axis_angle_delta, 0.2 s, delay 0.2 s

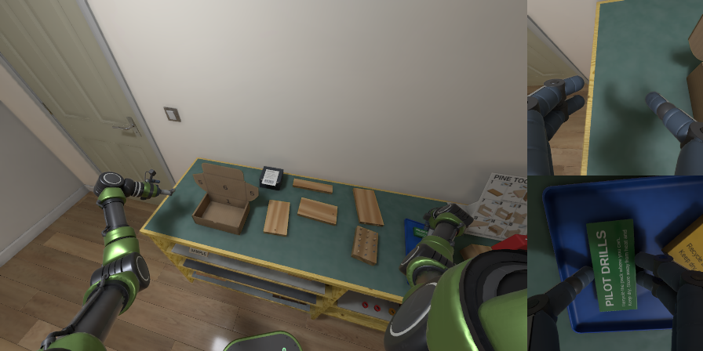R 426 -826 24, -10 -15 -98, -83 55 0, 43, tips 0 -31 145, 12 29 147, -12 29 147. L 765 359 170, 70 -17 -69, -43 -88 -22, 65, tips 0 42 145, 12 -41 146, -12 -41 147. Base. Camera 115 -13 840, 70 -10 -71, -15 -99 0

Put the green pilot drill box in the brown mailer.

right position: 0.0 0.0 1.0; gripper: 2.5; thumb: 0.0 1.2 -0.3; index: 0.0 -0.8 -0.2; middle: 0.0 -0.7 -0.2
left position: 0.0 0.0 0.0; rotation: -1.00 0.00 -0.03 0.1; gripper: 6.6; thumb: 0.0 0.0 0.0; index: 0.0 -0.1 0.0; middle: 0.0 0.0 0.0
base: 0.0 0.0 0.0
